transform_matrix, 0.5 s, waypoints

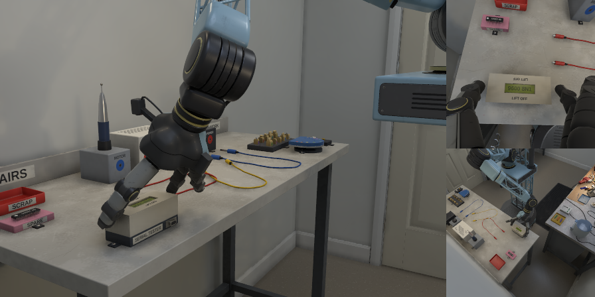R 471 525 60, 56 1 -83, 8 -100 4, 146, tips 0 -86 176, 30 123 159, 0 83 178, -30 122 159. Base. Camera -66 1050 306, 57 -80 -21, -82 -58 1
matrix: 0.824 0.078 0.561 0.471 0.090 -0.996 0.007 0.525 0.559 0.045 -0.828 0.060; gripper: 0.146; thumb: 0.000 -0.086 0.176; index: 0.030 0.123 0.159; middle: 0.000 0.083 0.178; ring: -0.030 0.122 0.159
base: 0.000 0.000 0.000

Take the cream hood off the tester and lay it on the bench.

matrix: 0.824 0.079 0.561 0.470 0.090 -0.996 0.008 0.524 0.559 0.044 -0.828 0.054; gripper: 0.134; thumb: 0.000 -0.080 0.176; index: 0.030 0.124 0.157; middle: 0.000 0.077 0.179; ring: -0.030 0.124 0.157
